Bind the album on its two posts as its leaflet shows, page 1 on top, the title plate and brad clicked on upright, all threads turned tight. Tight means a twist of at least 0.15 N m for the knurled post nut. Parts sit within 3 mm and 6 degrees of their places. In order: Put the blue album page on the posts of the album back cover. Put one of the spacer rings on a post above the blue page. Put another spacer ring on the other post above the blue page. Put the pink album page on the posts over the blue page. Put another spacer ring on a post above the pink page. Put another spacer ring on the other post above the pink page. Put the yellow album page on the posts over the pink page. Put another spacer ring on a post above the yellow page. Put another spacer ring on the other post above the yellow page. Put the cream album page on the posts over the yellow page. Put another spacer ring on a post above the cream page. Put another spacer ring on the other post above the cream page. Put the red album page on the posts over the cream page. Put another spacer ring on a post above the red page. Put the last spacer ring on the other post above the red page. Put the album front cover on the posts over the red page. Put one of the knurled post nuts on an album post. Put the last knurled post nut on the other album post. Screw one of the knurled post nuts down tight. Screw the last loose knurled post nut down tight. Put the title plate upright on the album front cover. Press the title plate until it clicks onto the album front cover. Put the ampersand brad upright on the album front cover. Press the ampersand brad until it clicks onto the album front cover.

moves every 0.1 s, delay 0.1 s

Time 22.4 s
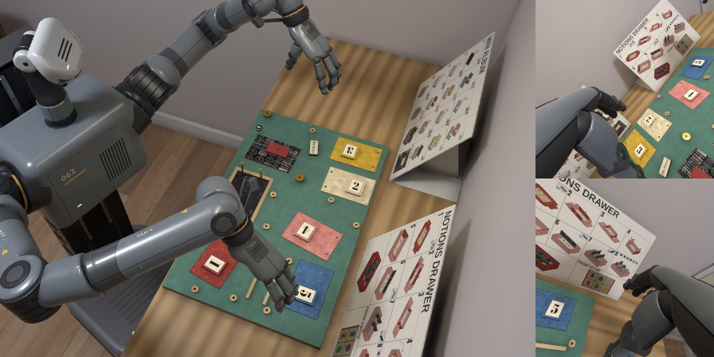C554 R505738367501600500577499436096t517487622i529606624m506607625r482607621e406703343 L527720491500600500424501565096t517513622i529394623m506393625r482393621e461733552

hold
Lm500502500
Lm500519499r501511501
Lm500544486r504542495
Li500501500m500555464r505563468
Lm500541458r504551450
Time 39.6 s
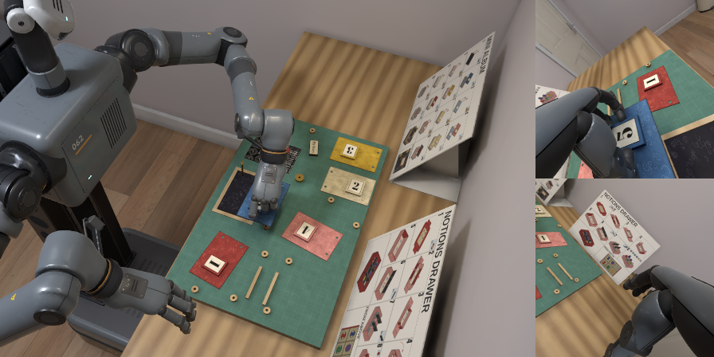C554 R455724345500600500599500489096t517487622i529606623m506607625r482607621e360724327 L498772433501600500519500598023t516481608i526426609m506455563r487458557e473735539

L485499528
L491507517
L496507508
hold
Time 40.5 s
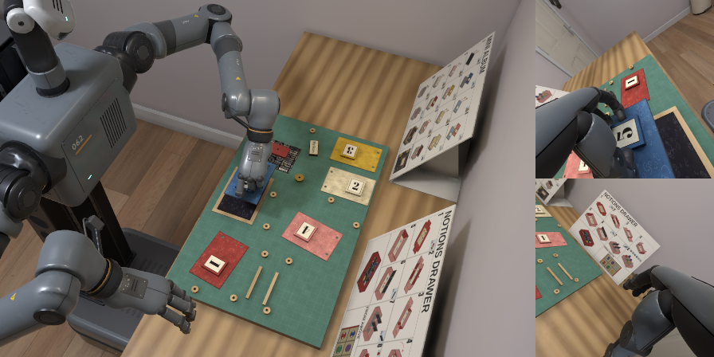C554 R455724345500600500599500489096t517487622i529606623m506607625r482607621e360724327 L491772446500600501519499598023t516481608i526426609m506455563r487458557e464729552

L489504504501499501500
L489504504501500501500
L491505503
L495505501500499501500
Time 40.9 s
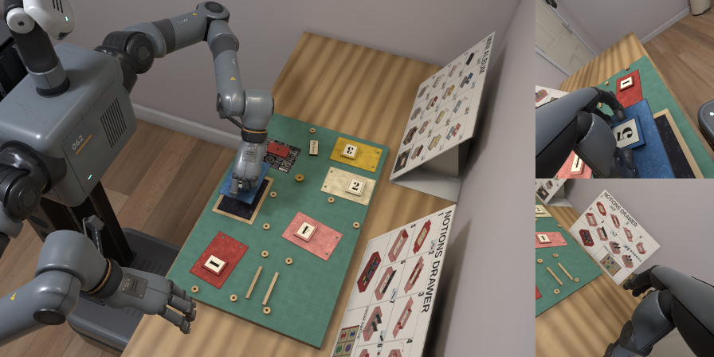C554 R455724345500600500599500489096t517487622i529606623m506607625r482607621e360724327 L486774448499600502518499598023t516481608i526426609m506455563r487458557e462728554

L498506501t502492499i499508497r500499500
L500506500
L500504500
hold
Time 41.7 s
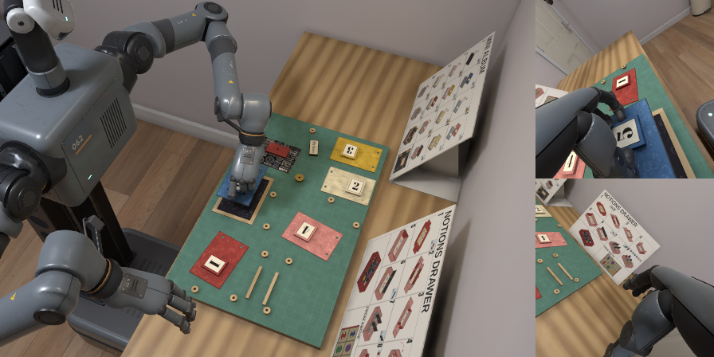C554 R455724345500600500599500489096t517487622i529606623m506607625r482607621e360724327 L485778448498600502517499598023t517481608i526427609m506455563r486457557e461729555

L500524501
L499524501500501500500
L499521500
L499516500
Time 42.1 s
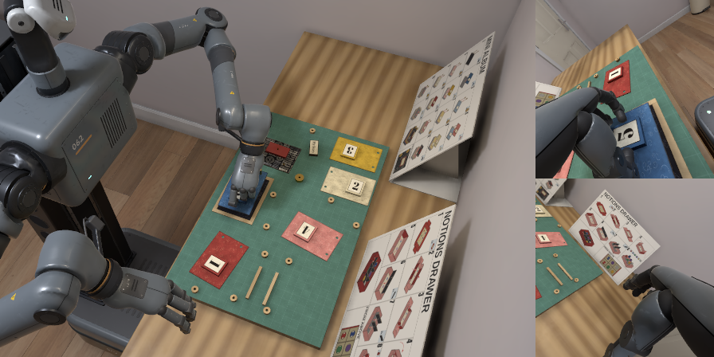C554 R455724345500600500599500489096t517487622i529606623m506607625r482607621e360724327 L485788448497600502518499598023t516480608i526427609m506455563r486457557e460734554

L499511501
L500507501
hold
hold
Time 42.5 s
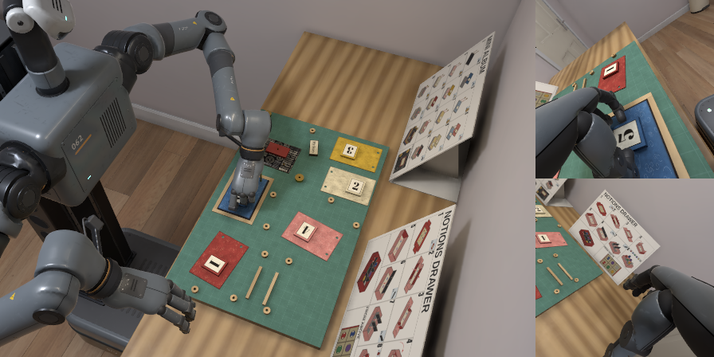C554 R455723345500600500599500489096t517487622i529606623m506607625r482607621e360724327 L485792448498600501518499598023t516481608i526427608m506455563r486457557e459736553

hold
L500504501502500503500
L500503500503500505500
L500502500503501506500
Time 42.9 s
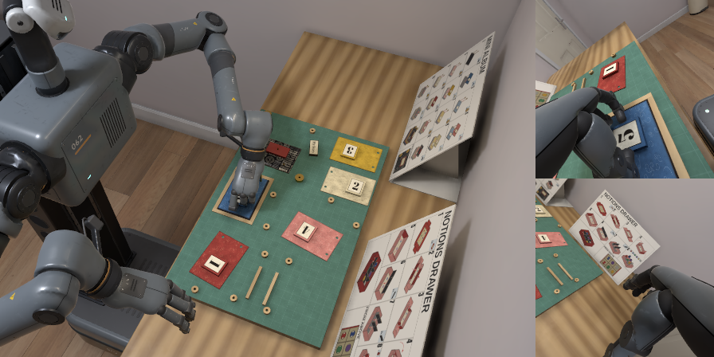C554 R455724345500600500599500489096t517487622i529606623m506607625r482607621e360724327 L485792448495600502518498598024t516481608i526428608m506455563r486457557e460736553

L500501500503501506500t503491498i499506499
hold
hold
hold
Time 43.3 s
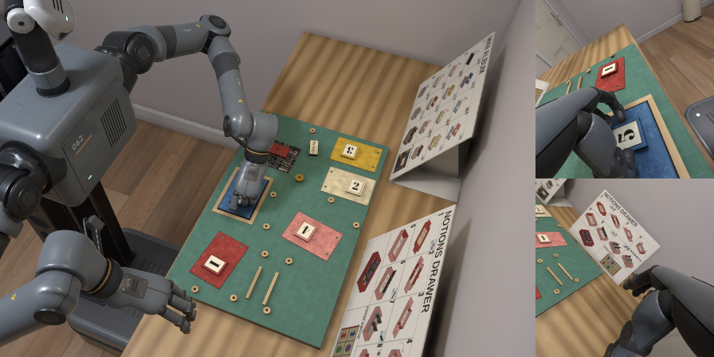C554 R455724345500600500599500489096t517487622i529606623m506607625r482607621e360724327 L485792448489599506520497598023t517481608i526428608m506455563r486457557e462737551

Lt501495499i499503500
L500500500t500501500i500501500
L500499500i500499500
L500498500t500502500i500498500
Lt500503500i500497500
L500497500t501496499i500502501m500501512r500503510
L500489500t501494499i500504501
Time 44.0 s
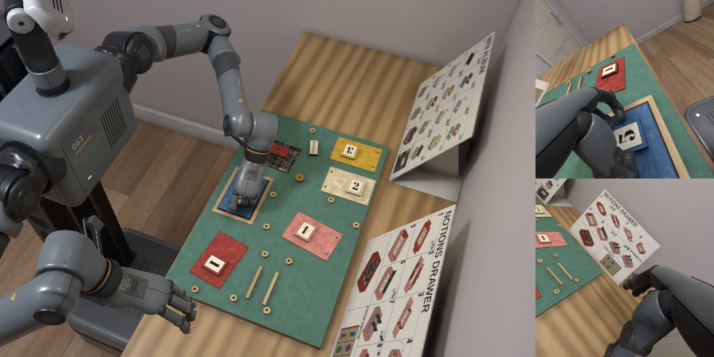C554 R455724345500600500599500489096t517487622i529606623m506607625r482607621e360724327 L485791448489599506520496598027t517484608i527426608m506455563r486457557e462736551

L501479500
L504470500499500499500t500497500i500505500
L510464501499500498500i500504500
L522467504499500497500t500498500
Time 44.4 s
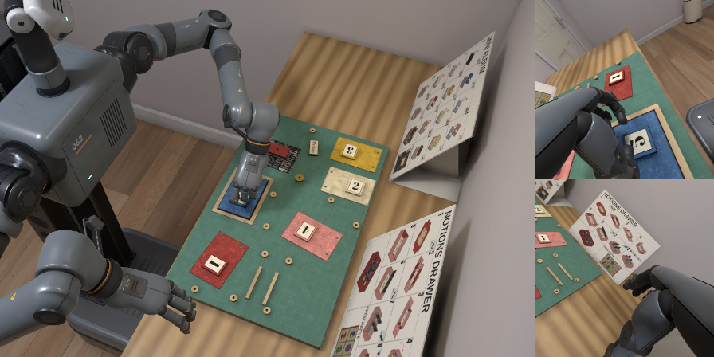C554 R455724345500600500599500489096t517487622i529606623m506607625r482607621e360724327 L486781448491599505520497598017t518477607i526431609m506456575r487460566e463733551

L532476507498500496500t500498500
L538495508498500496500t500501500
L537513508498500496500t500499499i500503499m500500499r500500499
L527526506498500496500t500499500i500501500m500501500r500500501
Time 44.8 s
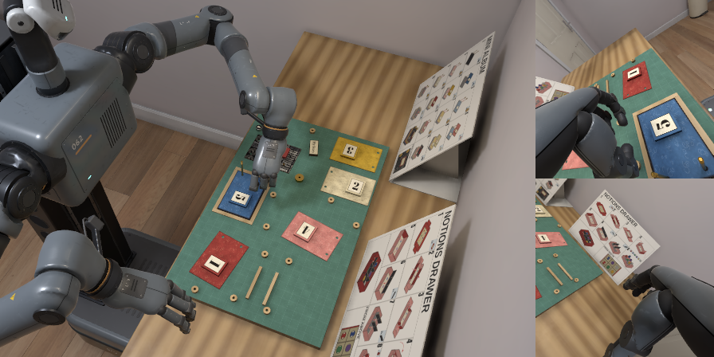C554 R455724345500600500599500489096t517487622i529606623m506607625r482607621e360724327 L500775451496600502519498598015t518476608i526433609m506456575r487460566e465729551

L515533504499500497500i500501500m500501500r500500501
L506530502499500498500t500496499i500503499m500500498r500500498
L502523501t499499500i500499500m500499500r500499500
L500513501r500500501
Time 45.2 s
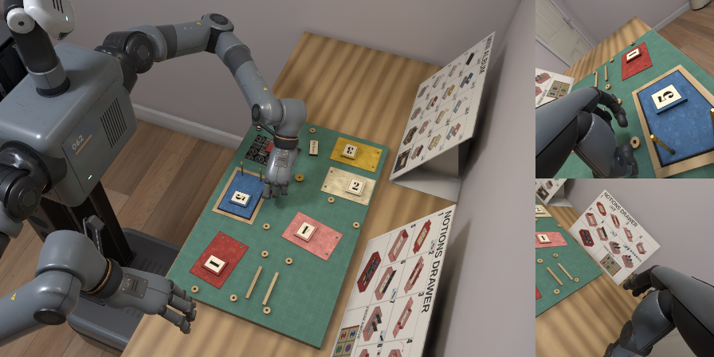C554 R455724345500600500599500489096t517487622i529606623m506607625r482607621e360724327 L507787452500600500519500598010t518473607i526436608m506456574r487460566e465734549

Lr500500501
Lm500500501
hold
L500501500
L501506499
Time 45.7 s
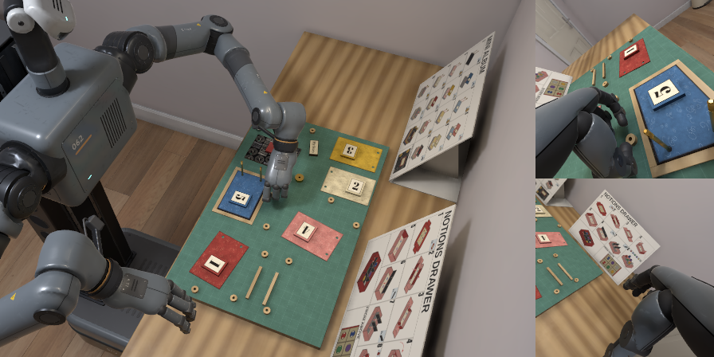C554 R455724345500600500599500489096t517487622i529606623m506607625r482607621e360724327 L507789452500600500519500598012t517474607i526434608m506456575r487460567e464736549

L501511499
L500511499
L500510500
L500506500
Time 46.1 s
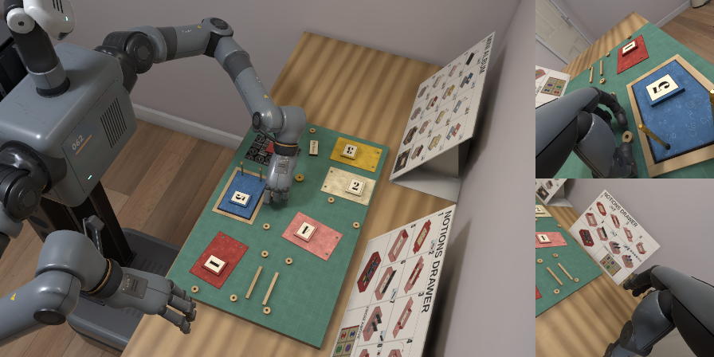C554 R455724345500600500599500489096t517487622i529606623m506607625r482607621e360724327 L507793452500600500519500598012t517474607i526434608m506456575r487460567e464737548

hold
hold
Lt500498500i500502500
Lt500495500i499504500
hold
